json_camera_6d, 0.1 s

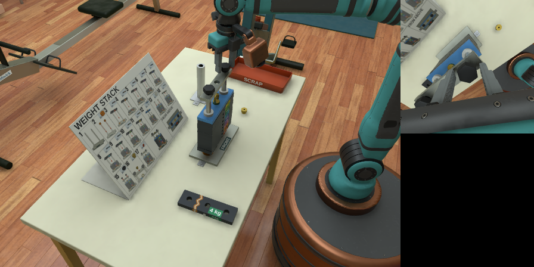R 79 -217 1089, -1 71 71, 80 -42 42, 44. Base. Camera 914, 0 -71 -71
{"arm": {"position": [0.079, -0.217, 1.089], "rotation": [-0.594, -0.573, 0.565, 0.805, -0.417, 0.422], "gripper": 0.044}, "base": [0.000, 0.000, 0.000]}

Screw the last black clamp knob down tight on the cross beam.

{"arm": {"position": [0.079, -0.217, 1.090], "rotation": [-0.587, -0.576, 0.569, 0.810, -0.413, 0.417], "gripper": 0.004}, "base": [0.000, 0.000, 0.000]}
